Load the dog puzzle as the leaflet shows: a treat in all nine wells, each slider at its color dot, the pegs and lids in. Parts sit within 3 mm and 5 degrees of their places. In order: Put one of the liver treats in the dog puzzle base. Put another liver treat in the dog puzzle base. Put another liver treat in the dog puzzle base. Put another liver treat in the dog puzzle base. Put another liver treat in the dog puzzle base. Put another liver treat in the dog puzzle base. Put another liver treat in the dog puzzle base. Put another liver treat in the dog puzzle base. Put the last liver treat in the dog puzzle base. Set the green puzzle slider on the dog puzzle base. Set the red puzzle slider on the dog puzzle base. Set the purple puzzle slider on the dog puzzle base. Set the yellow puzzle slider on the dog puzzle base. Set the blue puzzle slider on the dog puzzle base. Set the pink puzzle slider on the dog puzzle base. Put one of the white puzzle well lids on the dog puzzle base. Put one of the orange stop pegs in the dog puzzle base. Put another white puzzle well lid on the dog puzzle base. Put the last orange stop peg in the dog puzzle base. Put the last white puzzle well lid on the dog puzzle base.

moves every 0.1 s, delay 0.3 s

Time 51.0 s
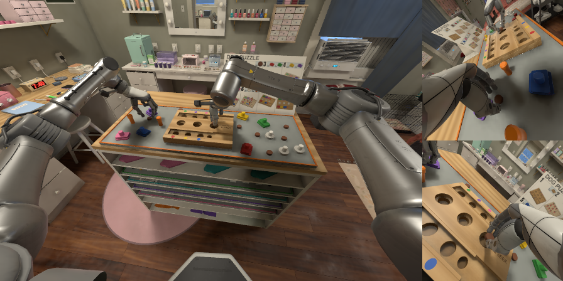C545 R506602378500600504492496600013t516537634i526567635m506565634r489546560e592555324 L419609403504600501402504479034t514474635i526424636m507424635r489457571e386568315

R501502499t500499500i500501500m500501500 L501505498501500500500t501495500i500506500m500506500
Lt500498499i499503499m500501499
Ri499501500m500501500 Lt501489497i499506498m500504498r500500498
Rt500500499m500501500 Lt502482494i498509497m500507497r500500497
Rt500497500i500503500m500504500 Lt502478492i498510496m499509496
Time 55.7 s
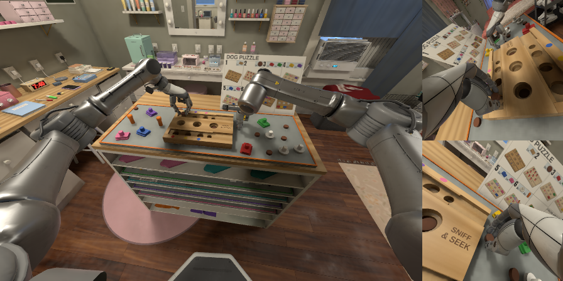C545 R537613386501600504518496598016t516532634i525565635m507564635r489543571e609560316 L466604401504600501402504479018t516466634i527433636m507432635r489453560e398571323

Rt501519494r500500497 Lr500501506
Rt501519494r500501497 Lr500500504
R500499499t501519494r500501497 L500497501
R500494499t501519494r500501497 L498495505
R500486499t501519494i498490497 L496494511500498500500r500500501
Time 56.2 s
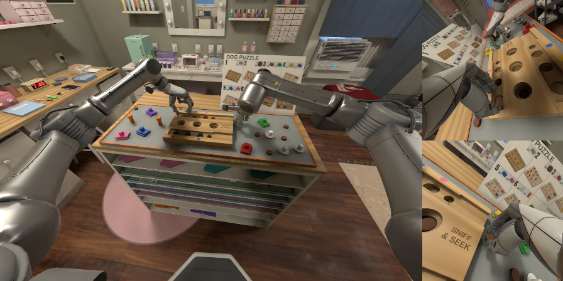C545 R537613386501600504518496598013t516534634i526565635m506564634r489544565e609560316 L466603401504600501402504479034t514474634i526424635m507424635r489456568e398571323

R498479500t501519494r500501498 L492494520500496500500
R492474501t500519494 L488496531500495500500
R483472504t500519494r500502499 L485499538500493500500
R470476507t500519493 L486505537500493501500
R458481510t500519493 L488509529501494501500
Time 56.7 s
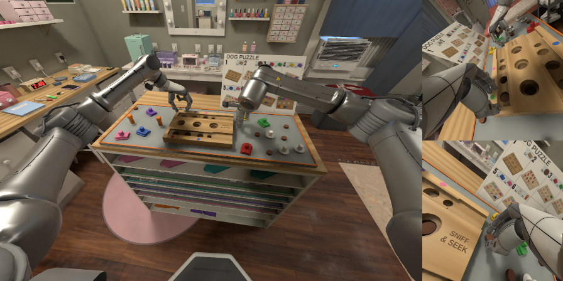C545 R536608386501600504518496598013t516535634i526565635m506564635r489545561e609557316 L464602406504600501403504476034t514474634i526424636m507424635r489456571e402568324

R450488512t500519493 L493512517501496501500
R448492513t500518494e449502518 L496513506e516497505
R449496512t500518494 L499509500e509499503
R453499511t500518494i498489496 L500504498
R461503509t500518494
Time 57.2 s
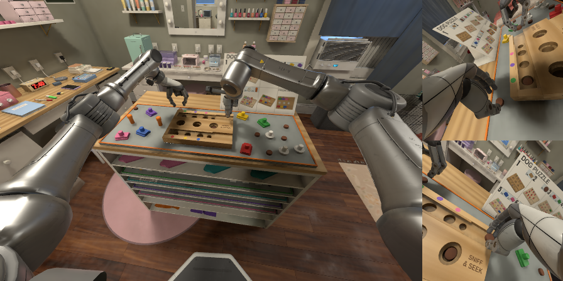C545 R519598390501600504518496598013t516535633i526565635m506564635r489547560e592551324 L457605423504600500406504467034t514474634i526424636m507424635r489456571e417563331

R471506507t500518494
R483509504t499518494m500493497 L502499498
R493509502t499518494
R499507500t499518494
R500504499t499518494
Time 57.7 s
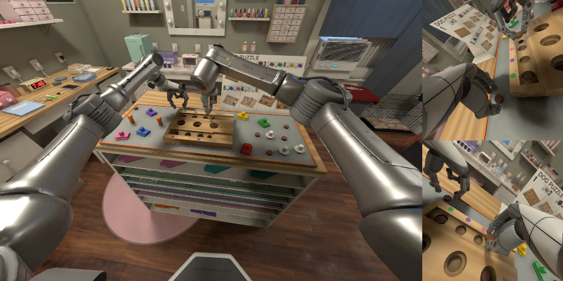C545 R497598396502600503518497598013t516535634i526565635m506564635r489547560e570551329 L457608424503600501406504466034t514474634i526424636m507424635r489456571e418563331

Rt499518494
Rt499518494
Rt499518494
Rt499518494
Rt499518493
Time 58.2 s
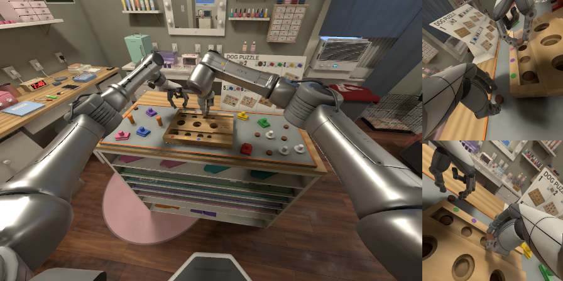C545 R494602397501600504518496598013t516535634i526565635m506564635r489547560e568553329 L457608424503600501406504466034t514474634i526424636m507424635r489456571e419563331

Rt499518493
Rt499518494 L501499496
Rt498518494 L501498495
Rt498518494 L501498496
Rt498518494
Rt498518494
